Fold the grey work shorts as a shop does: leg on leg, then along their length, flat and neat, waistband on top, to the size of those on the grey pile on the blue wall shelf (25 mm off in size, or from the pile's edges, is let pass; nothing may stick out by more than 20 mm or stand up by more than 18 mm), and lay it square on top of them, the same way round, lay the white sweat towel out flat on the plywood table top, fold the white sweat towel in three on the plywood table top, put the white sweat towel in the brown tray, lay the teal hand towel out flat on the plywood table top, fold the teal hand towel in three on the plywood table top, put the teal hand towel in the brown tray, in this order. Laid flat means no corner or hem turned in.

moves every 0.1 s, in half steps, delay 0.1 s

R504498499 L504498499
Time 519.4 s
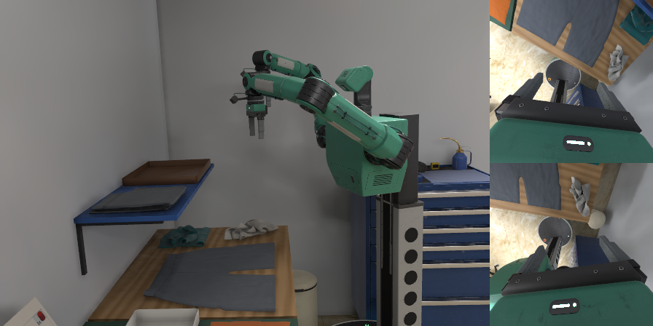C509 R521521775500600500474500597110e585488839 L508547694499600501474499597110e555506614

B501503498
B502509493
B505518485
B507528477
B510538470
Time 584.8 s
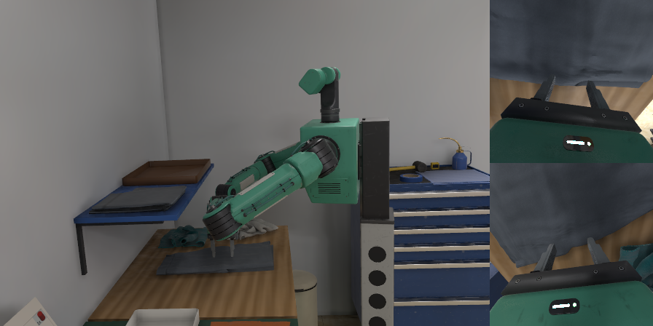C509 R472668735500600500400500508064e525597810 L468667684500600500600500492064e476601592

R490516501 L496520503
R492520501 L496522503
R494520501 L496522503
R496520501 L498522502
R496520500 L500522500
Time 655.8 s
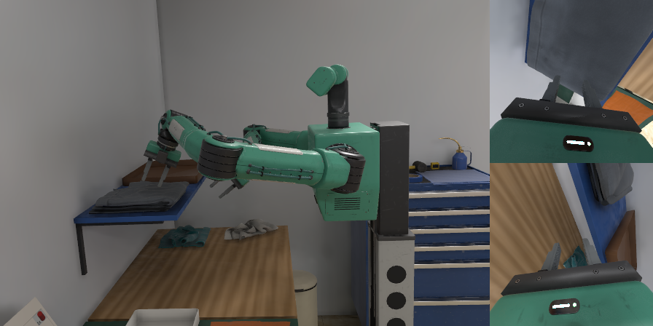C509 R464599681424565507439426529045e509555769 L419571614456590503589544512045e480539530

R526520519480518483500 L589502517509480495500
R524520521480522481500 L588506521511474493500e500492500
R523526523480524479500 L590518523511472493500
R521528525480526479500 L590526523511470491500
R521532525480526481500 L590536523513470492500
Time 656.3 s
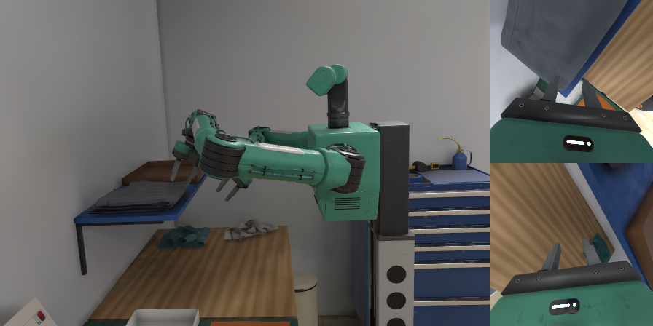C509 R470605687437578507436444553045e515558774 L442574619458591502586539534045e482538527

R521532527480526481500 L586540523513470492500
R519534526480526479500 L580544522511472491500
R517534524480528479500 L574548519511470491500e488516519
R515532524482528482500 L561550515511468489500e488520517
R513530524484528482500 L549550514511468489500e488524517
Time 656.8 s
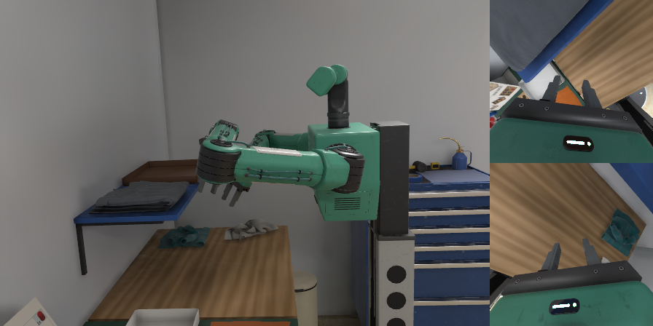C509 R475614694454588505444467576045e523564780 L462585625464593502575528560045e479542531

R513528524486530482500 L542552515509466489500
R511528524490530483500 L538552517507466489500
R509528523490532483500 L534556520508464487500
R509526523492532485500 L529560524508464487500
R509526523492532485500 L527564527508464487500
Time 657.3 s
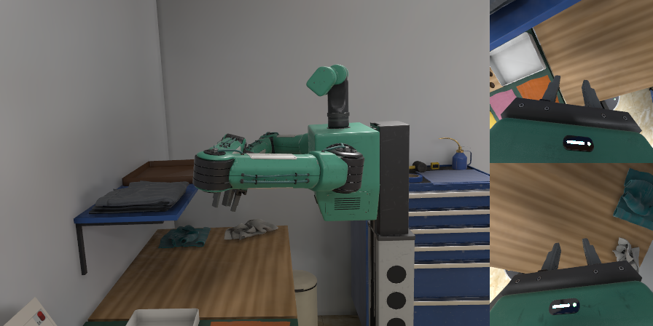C509 R477622700470595505464484592045e528567783 L472600630474596500555515582045e475549537

R509526521492530483500 L524566531507466489500
R507526521490532483500 L520570533507464489500
R507526521490532483500 L516574536508464487500e489552537
R506526521492532485500 L512576538508464487500e492550535
R506524521492530485500 L506576537507466489500
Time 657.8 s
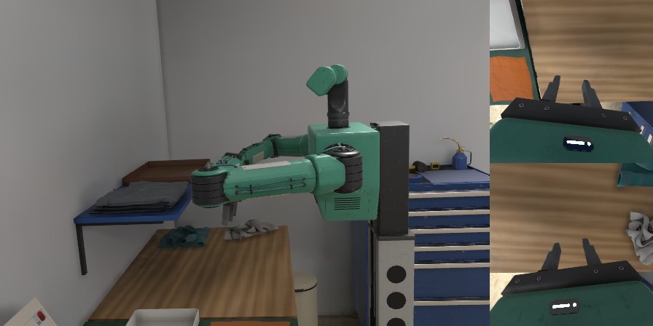C509 R479630707486599503491495599045e532570785 L477619639485599499526505596045e472561547

R504518517494524487500 L503562529507472491500
R501512510495518491500e504498502 L502546520505480495500
R502506502499510496500 L501522508502490496500
L502506502
R502498498500500500500 L502498498
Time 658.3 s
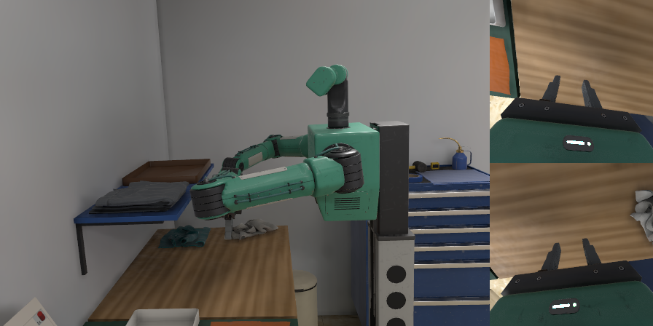C509 R479634710495600501508500600045e534571786 L477631645492600500508500600045e471572553

hold
R502498498
hold
L500498496
R500498496
L500500498
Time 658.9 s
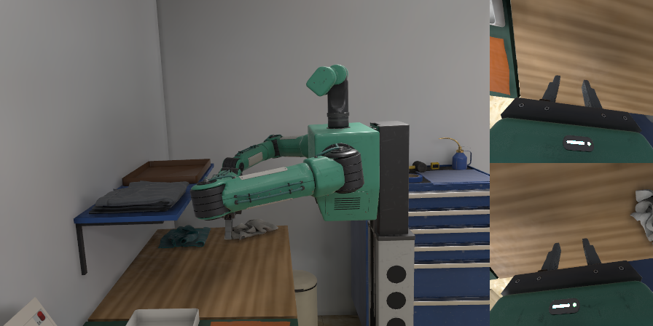C509 R479634710495600500508500600045e535571786 L477631645492600500508500600045e471572553

L500500498
hold
hold
R502498498 B500498500
B499490500
B498478501
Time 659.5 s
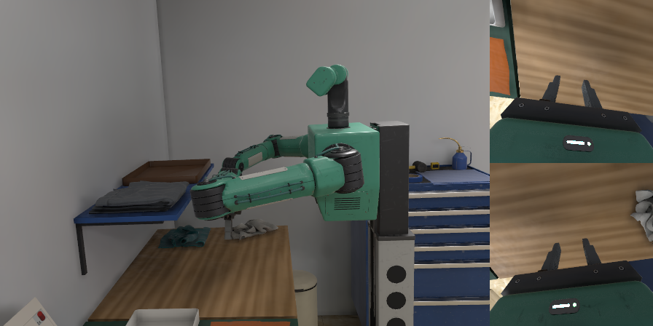C509 R479634710495600500508500600045e534571786 L476632645492600500508500600045e471572553

B497466501
B496456501
B495447501
B495441501
B495436501
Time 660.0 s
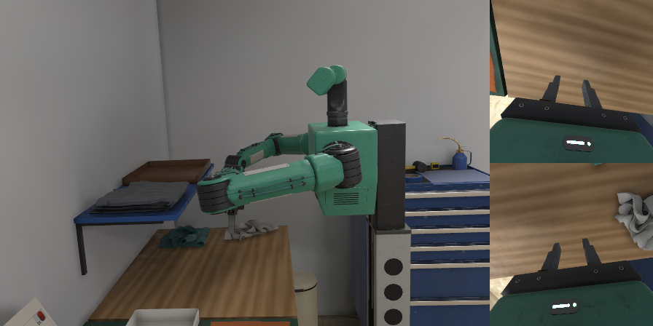C509 R482634728495600501507500600045e537571805 L480632663492600501508500600045e474572571

B495432501
L502498500 B494432501
B494433501
B494437501
B495442501
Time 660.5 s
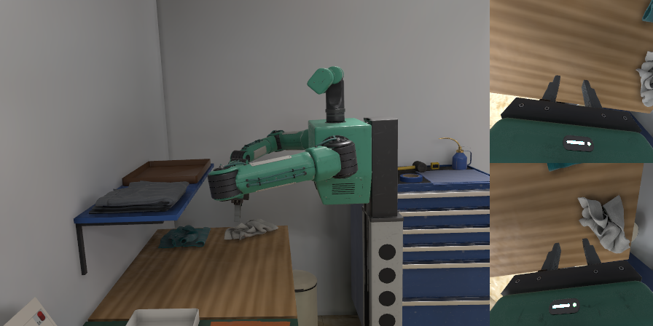C509 R487634763495600500507500600045e542571839 L485632698492600500507500600045e480572605

B496450501
B497459501
B497469500
B498482500
B499493500
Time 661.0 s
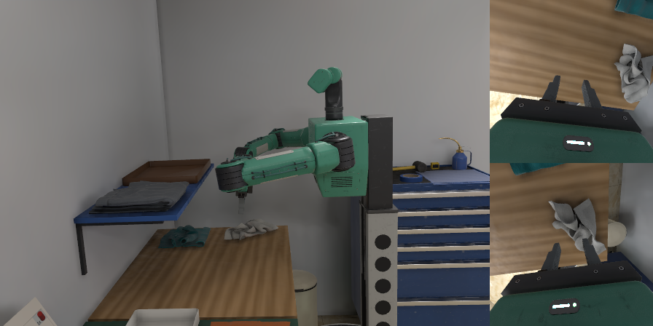C509 R491634787495600500507500600045e545571863 L489632722492600500507500600045e484572628

hold
hold
hold
hold
hold
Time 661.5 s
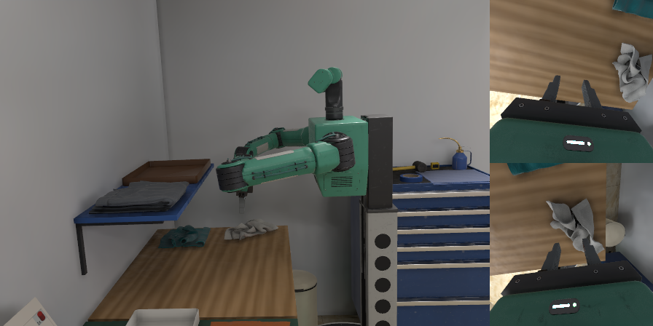C509 R491634787495600501506500600045e545571865 L489632722492600501507500600045e485572630

hold
hold
hold
hold
R504500500500500500497
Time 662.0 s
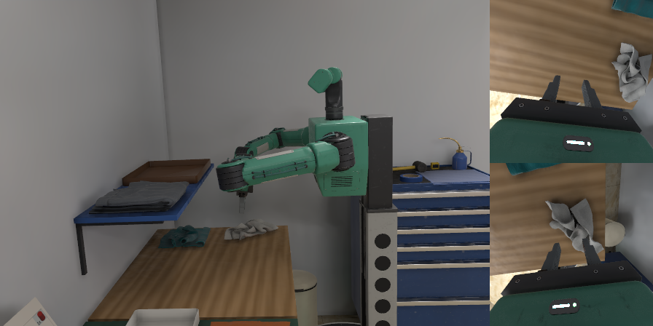C509 R491634788495600500507500600045e546571865 L489632723492600500507500600045e485572630

R515504510500496500500
R528510520500492498500
R541518529500488498500
R548526536500486498500
R550532538500486498500
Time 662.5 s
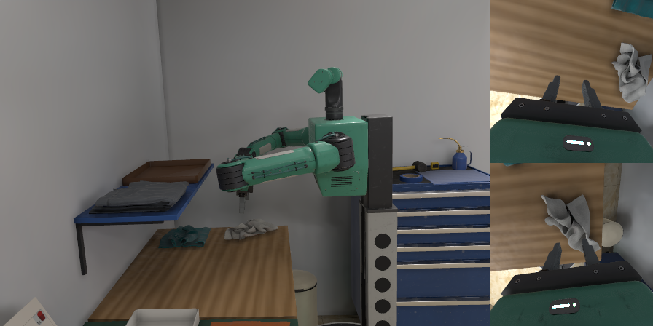C509 R496636792496600500501500600042e552571867 L489632723492600500507500600045e485572630

R548532536500486498500
R546536534500484498500
R546538532500484498500
R543538529500486498500
R541540527500486496500
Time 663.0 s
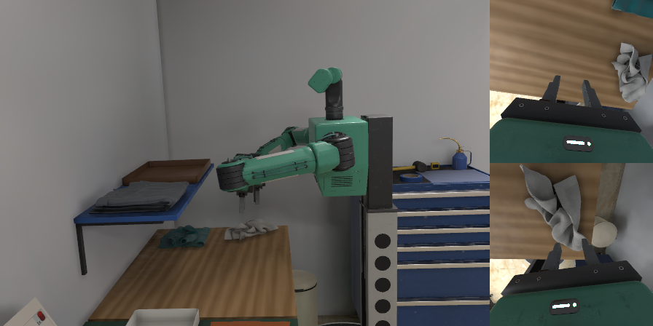C509 R508646802497600500488500599042e567571873 L489632723492600500507500600045e485572630

R539542527502486496500
R537542525502486498500
R536544522500486498500
R536546522500486498500
R536550521500486500500
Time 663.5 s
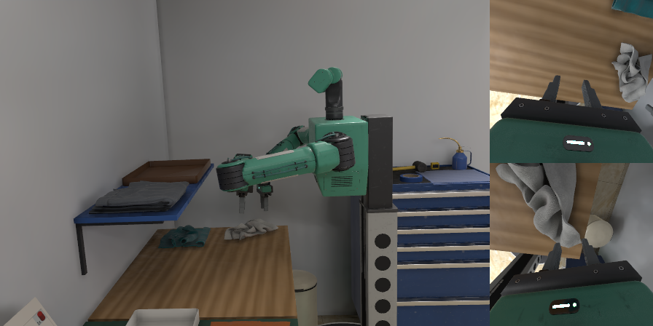C509 R518658809500600500475500597042e576570874 L489632723492600500507500600045e485572630

R532554518500488500500
R523558513500490500500
R513558506500492500500
R506548501
R502536498
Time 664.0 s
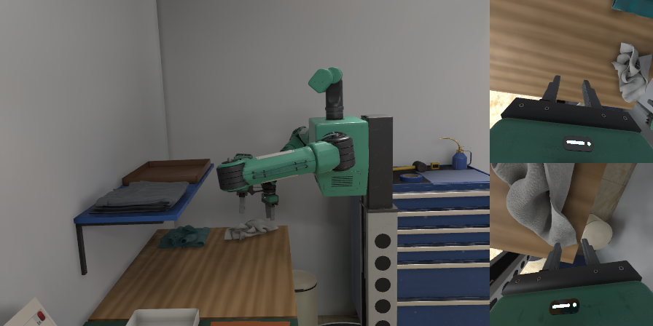C509 R525673814500600500465500594042e579572874 L489631723492600500507500600045e485572630

R500518498e486504498
hold
hold
R502498498
hold
hold
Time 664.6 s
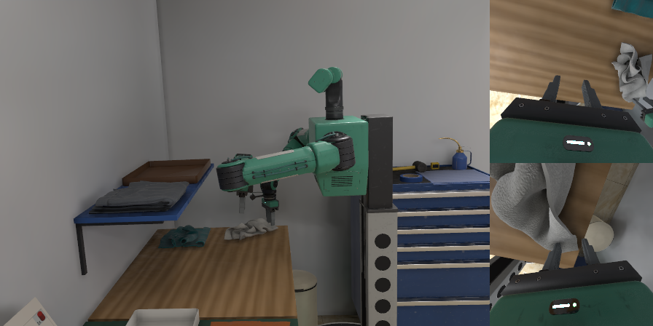C509 R525678814500600500464500593042e576574874 L489632723492600500507500600045e485572630

hold
R502498500
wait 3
R500502498
R500506498
R502510498
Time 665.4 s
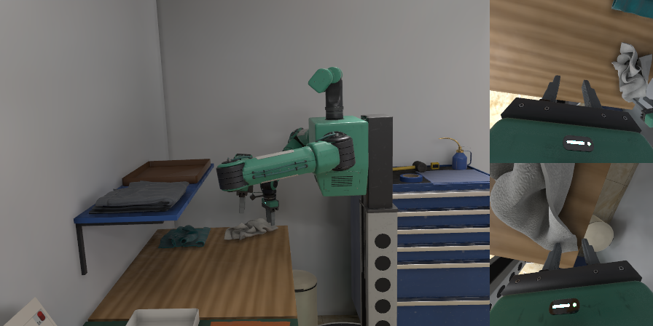C509 R525678814500600500464500593042e576574874 L489631723492600500507500600045e485572630

R502512498
R502512498
R502512498
R502510498
R502506498
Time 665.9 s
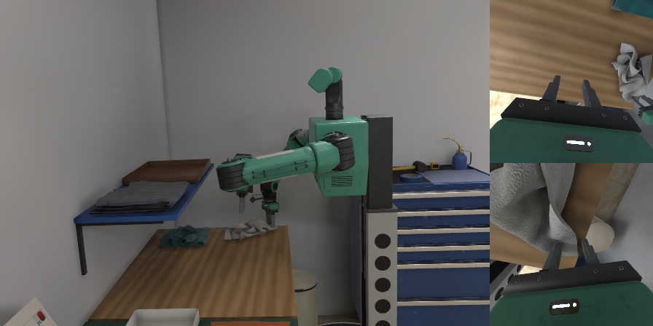C509 R525681814500600500464500593042e575575874 L489631723492600500507500600045e485572630

R502508498
hold
R502506498
hold
R502506498502500500497
hold
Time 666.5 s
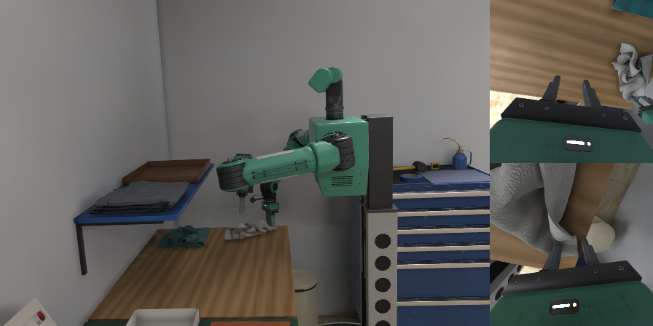C509 R525682814500600499464501593041e575576874 L489632723492600500507500600045e485572630

R502506498502500502497
R502506500502502502497
R500506502502502500497
R500506502502500500497
R500506502502500500497
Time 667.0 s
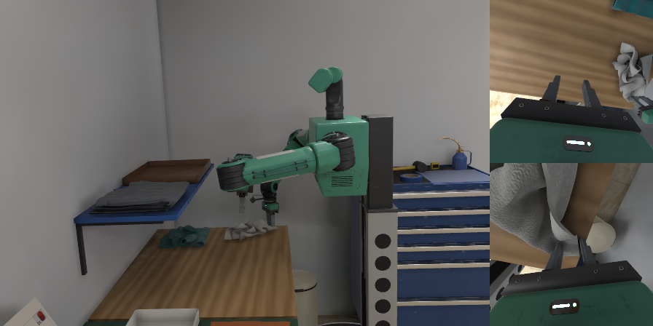C509 R525682813501600499465501594033e575576873 L489631723492600500507500600045e485572630

R502506502502500502497
R502506502502500502497
hold
R501506504504500500497
hold
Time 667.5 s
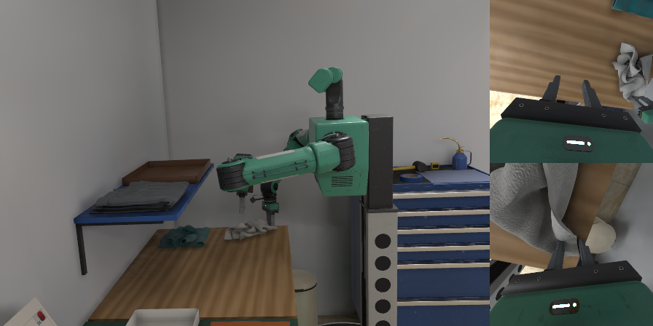C509 R525682813500600499464501593028e575576874 L489631723492600500507500600045e485572630

R502506502502500500497
hold
R502506502502500500497
hold
R500506502504500500497
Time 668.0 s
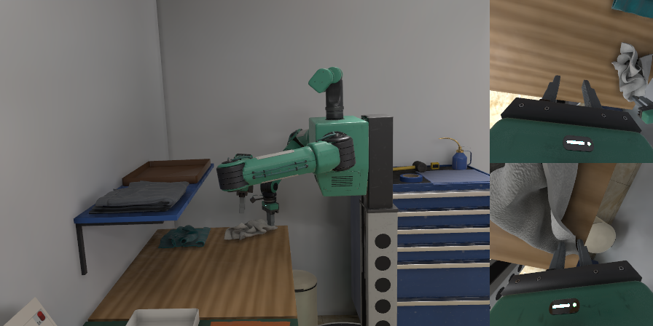C509 R525682813500600499464501593024e575576874 L489631723492600500507500600045e485572630

hold
R502506502502500500497
hold
R501506504502500500497
hold
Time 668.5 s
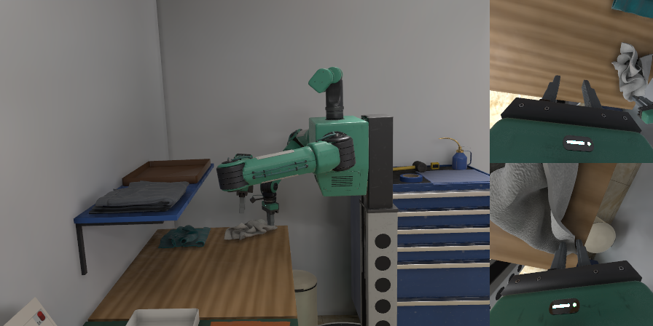C509 R525682813500600499464501593018e575576873 L489631723492600500507500600045e485572630

R501506504502502500497
hold
R502506502502500500497
hold
R502506502502500502497
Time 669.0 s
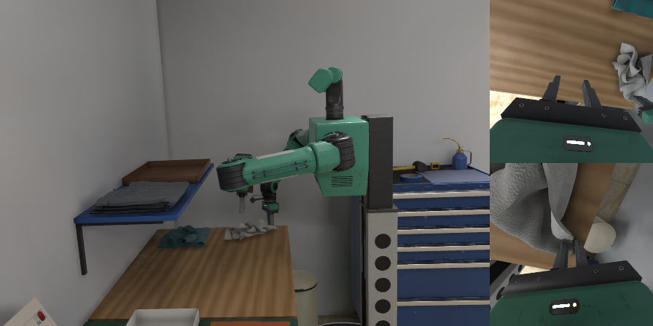C509 R525682813501600499465501593014e575576874 L489631723492600500507500600045e485572630

hold
R502506502502500500497
hold
R500506502502500500497
hold
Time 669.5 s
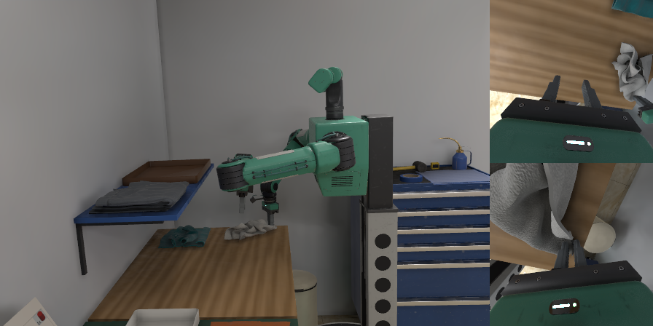C509 R525682813500600499464501593008e575576874 L489631723492600500507500600045e485572630

hold
hold
R502506502502500500497
R502506502502500500507
R502506502502500500507
hold
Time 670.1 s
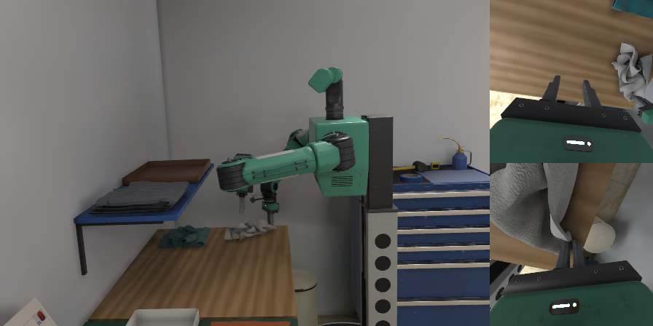C509 R525682814500600499464501593007e575576874 L489631723492600500507500600045e485572630

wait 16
R502506502502500500490
hold
hold
hold
hold
R498488500502502500500 L501498492502504502500
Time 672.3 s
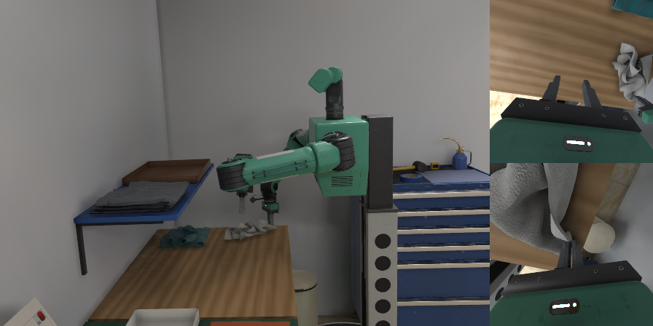C509 R525682814500600499464501593004e575576874 L489631723492600500507500600045e485572630

R492468499 L502496486505506505500
R487446494502502502500 L500494480507510509500
R485430490501504504500 L501492474509512509500
R485424488 L501492474509512511500
R485424488500504502500 L503492476509512511500
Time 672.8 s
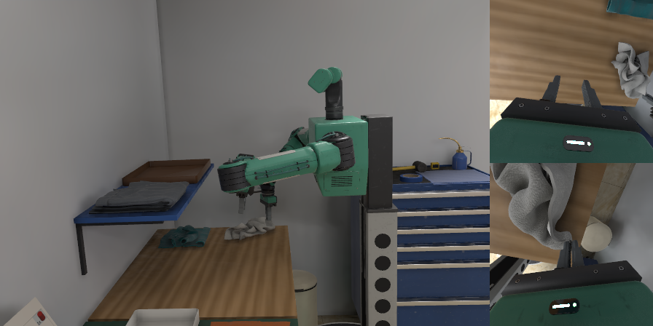C509 R522670813498600500467499594004e577573874 L489630719486599507515495599045e486571624

R483426488500504502500 L503494478509514509500
R483428488500504502500 L503494478509514509500
R482428484500504504500 L505492478511514511500
R480426483501504504500 L505490478510516513500
R480428481501506504500 L505490478512516514500
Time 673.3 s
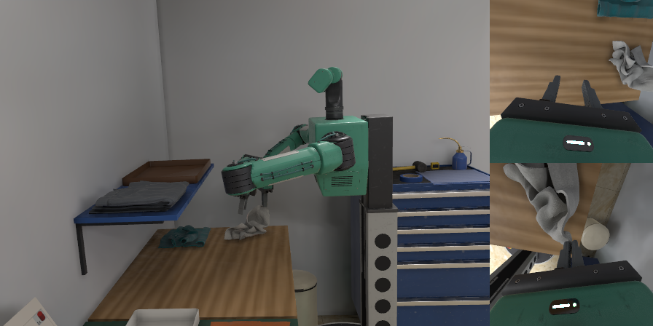C509 R517651810496600500470499595004e579568875 L489629714478596517528489595045e490571613

R480430479500506504500e484488500 L505492478512518514500
R481432475499504506500e476490495 L504492480512518514500
R479430473501504506500e474490499 L504490480512518516500
R479432473501506504500 L504488480512518516500
R481432472500506504500 L506490481512518514500
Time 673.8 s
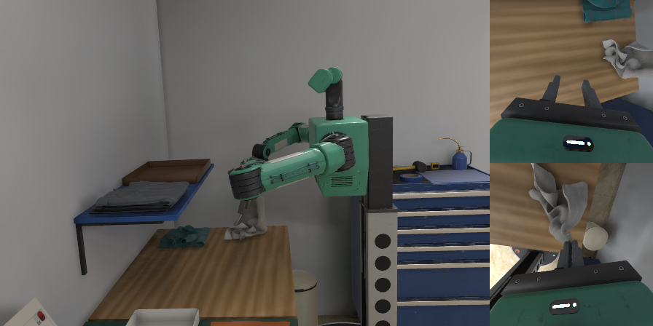C509 R511632804491600500475497597004e575566875 L490626709470590532545484588045e497572600

R482432470500506504500 L506492483512516514500
R482430470501506506500 L504492484512516514500
R482432468501506506500 L504492486512518514500
R484432468500506504500 L503492488512518514500
R486432470500506504500 L505494491512518514500
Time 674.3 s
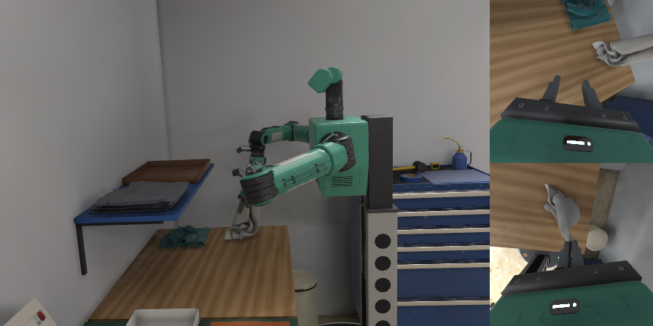C509 R505614796487599501480496598004e565563873 L491625705466581547560481577045e506573588

R486432470499506506500e457476487 L503494490514518516500e537498462
R488432468499506508500 L503494490514518516500e537496464
R490432467499508506500 L505494493512518514500e534500466
R490432465499508506500 L505494493512518514500
R490432465499508506500 L503494492512518514500
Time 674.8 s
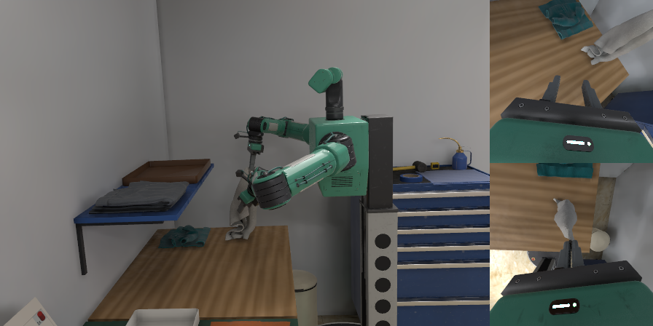C509 R502596788482598501486496599004e554558869 L491623703465571561575482564045e515574578

R492432463499508508500 L503496492512518514500
R493432461499508508500 L503496494512518514500
R493434461499508506500 L504494497512518514500
R493434459499508506500 L504494497512516516500
R493436457499508506500 L504496497514516516500
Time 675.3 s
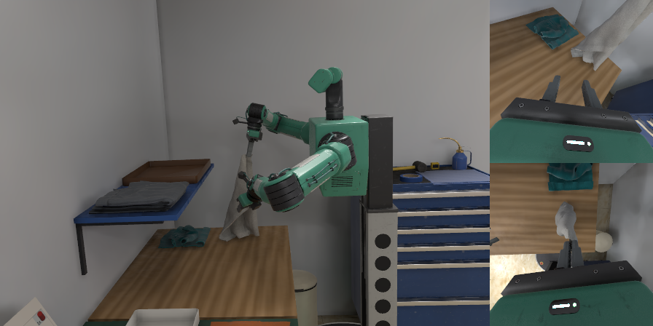C509 R499579778477597502494497600004e542550862 L492622702468559574586486549045e524574571

R493438457499508508500 L502496498514518514500
R493440457497508508500e468448466 L502494500512518514500
R493440455497506508500e478432465 L504494502510516513500
R496442453497506506500e475436459 L507496505510516513500
R496444449497508506500e469446454 L507496507511516511500
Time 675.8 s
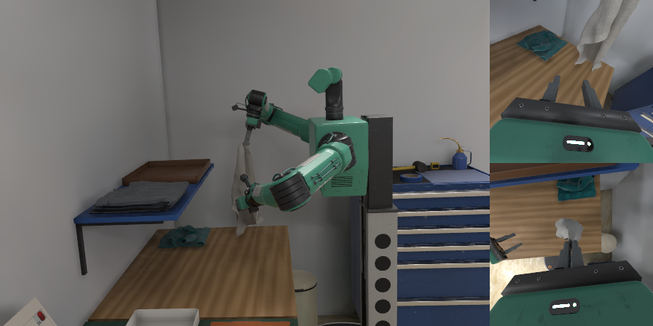C509 R496563766471596502500498600004e532537853 L492622702473546585594492534045e528573568

R495444445497508508500e478434451 L507498507511516511500
R494448447497508508500e486432454 L505500509511514511500
R497458457499506506500e487450460 L507500509509512509500
R500470468500504504500 L507500507505508507500
R500484484 L503500504503504504500
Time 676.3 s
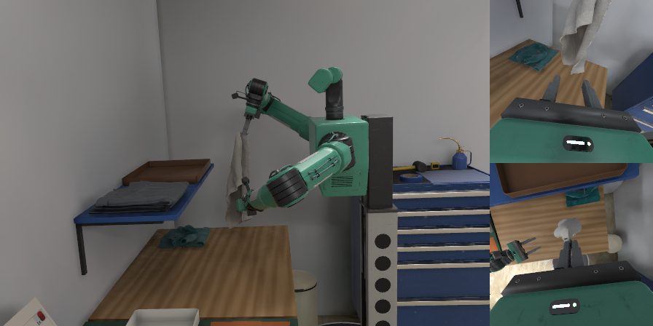C509 R495550753467594503507499600004e526521841 L493622703481536591598499521045e526570569

hold
hold
R504498502
hold
hold
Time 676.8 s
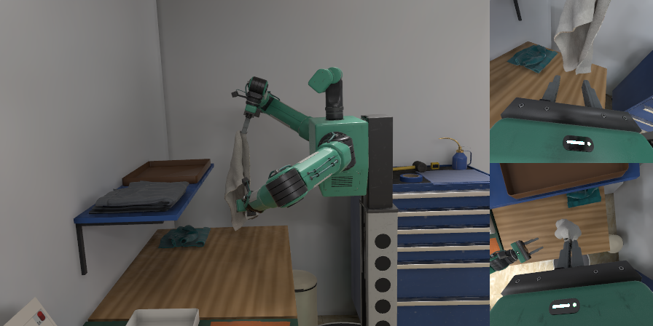C509 R495549751466594503507499600004e525519839 L493622704481535592598500520045e526570569

R504498502 L504498502
L503498504
hold
hold
L502500502
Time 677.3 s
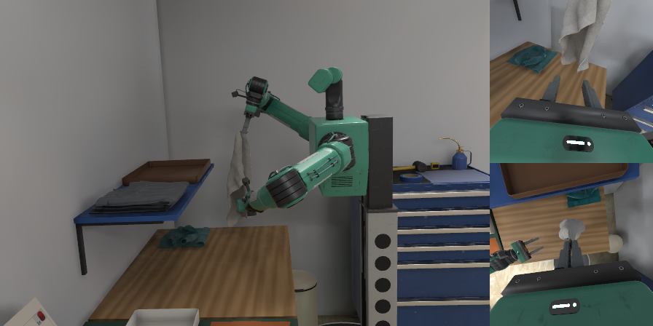C509 R495549752466594503507499600004e525519839 L494622704481535592598500520045e526570569

hold
hold
hold
hold
hold
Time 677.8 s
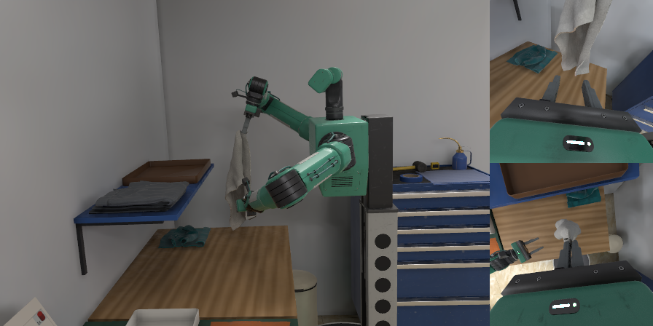C509 R495549752466594503507499600004e525519839 L494622704481535592598500520045e525571569

hold
hold
hold
hold
hold
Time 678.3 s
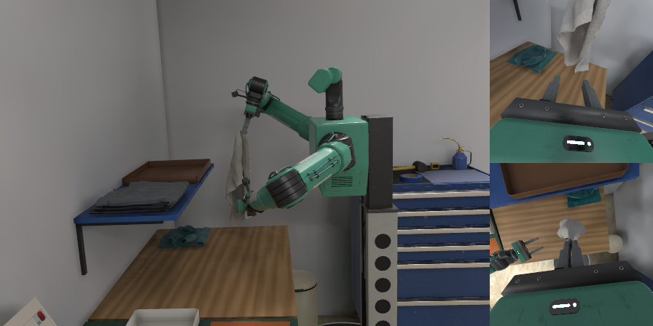C509 R495549752466594503507499600004e525519839 L494622704481535592598500520045e525571569

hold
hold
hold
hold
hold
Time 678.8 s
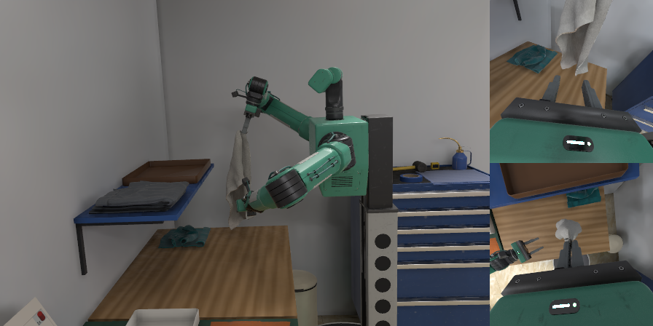C509 R495549752466594503507499600004e525519839 L494622704481535592598500520045e525571569

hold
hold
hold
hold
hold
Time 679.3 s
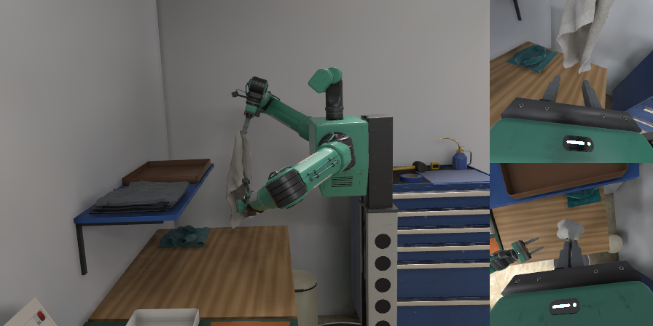C509 R495549752466594503507499600004e525519839 L494622704481535592598500520045e525571569

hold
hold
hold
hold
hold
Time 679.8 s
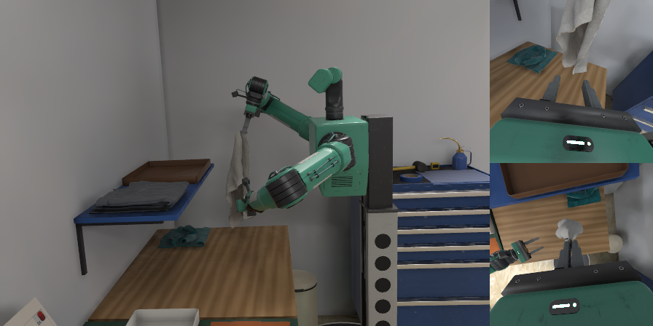C509 R495549752466594503507499600004e525519839 L494622704481535592598500520045e525571569

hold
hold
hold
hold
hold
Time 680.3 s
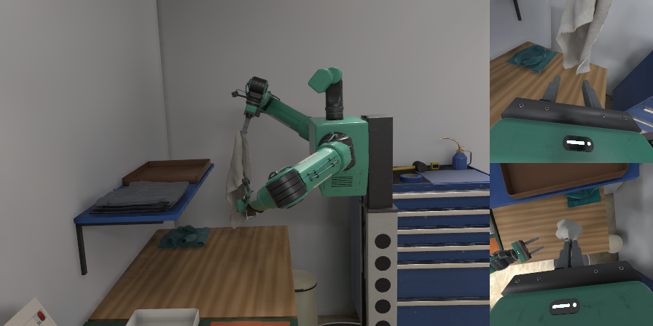C509 R495549752466594503507499600004e525519839 L494622704481535592598500520045e525571569

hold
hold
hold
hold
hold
